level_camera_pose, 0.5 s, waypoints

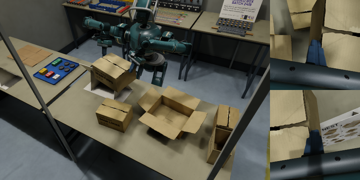R -261 766 1172, -12 90 -42, -77 18 61, 0. L -61 770 998, -45 87 -18, -65 -19 74, 0. Base. Camera 1170, -3 69 72, 100 4 0
R435692543488590458423518561000 L485692499455587482435481574000 B500500500

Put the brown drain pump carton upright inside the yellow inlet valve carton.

R437691542490590457422520559000 L483692501453587484437479575000 B500516503
